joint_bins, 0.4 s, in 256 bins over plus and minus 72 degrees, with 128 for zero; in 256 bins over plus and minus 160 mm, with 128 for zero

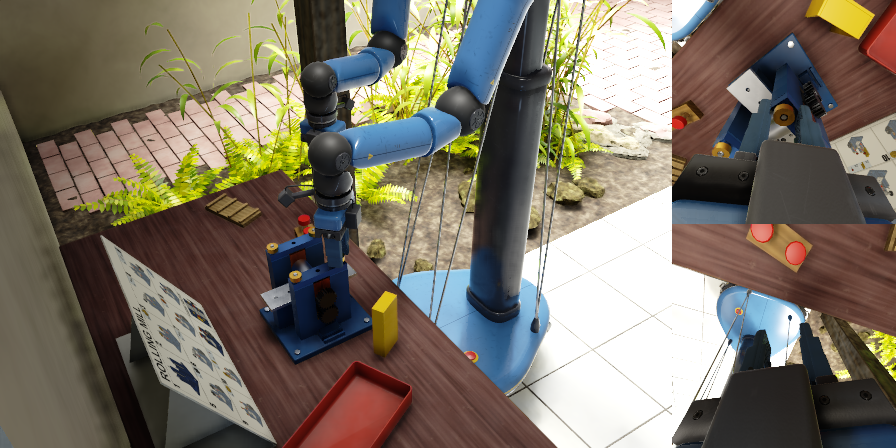R joints -30 6 100 0 -106 0, 418 -20 964, 0 0 -100, 50 -87 0, 35. L joints 9 21 82 0 -103 125, 558 289 980, 0 0 -100, 73 69 0, 30. Torso joints 828. Base. Camera 987 1169 1778, -35 -72 -60, -87 48 -7

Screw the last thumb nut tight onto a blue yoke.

128 128 128 128 128 128 94 128 128 127 128 128 194 65 128 128 128 128
